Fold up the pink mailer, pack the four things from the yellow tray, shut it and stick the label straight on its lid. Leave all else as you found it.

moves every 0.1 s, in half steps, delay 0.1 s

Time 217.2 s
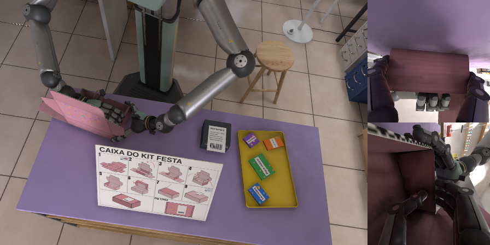C562 R458754376591527468526404491015t500488643i523521647m500521647r477520647e371705468 L460758377419554524472500404126t500586637i523420642m500416640r477414638e569674401

Li500514505m500514506r500503502
Rt500500501
Rr500492498
Rt500501500
Rt500499500
R505514503503500507500
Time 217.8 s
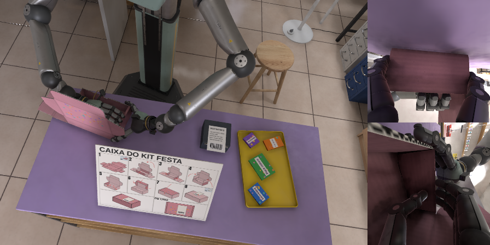C562 R458754376591527467525404492015t500488643i523521647m500521647r477521647e371705468 L460758377419554524472500404126t500586637i523420643m500417640r477413637e569674401

R503510504506500511500m500493499
R503506504507502517500
R501500504509502523500t500501500m500493499
R499496504510500522500
R501494504508500519500t500494502i500499500m500499500r500499500
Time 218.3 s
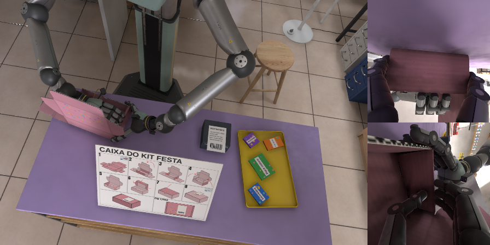C562 R458753376587537468535407488013t500487642i523518646m500518646r477518646e368702467 L460758377419554524472500404126t500586637i523420642m500417640r477413637e569674401

R499490504505500513500i500499501m500499501
R499484504503500507500i500500501
R497484505t500497501
R498492502500500502500
R498498502
